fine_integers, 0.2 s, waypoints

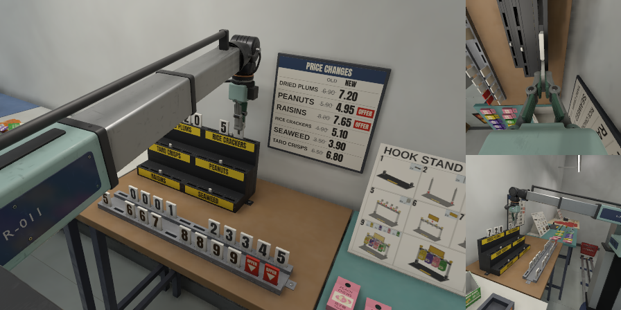R 125 -887 232, 0 0 -100, -1 -100 0, 5. Base. Camera -296 -53 612, 41 -78 -46, -87 -49 5
12515,-88720,23213,31414,-141,-23,474,0,0,0

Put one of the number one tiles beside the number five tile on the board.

12515,-88720,22313,31416,-137,-15,1874,-11,0,1
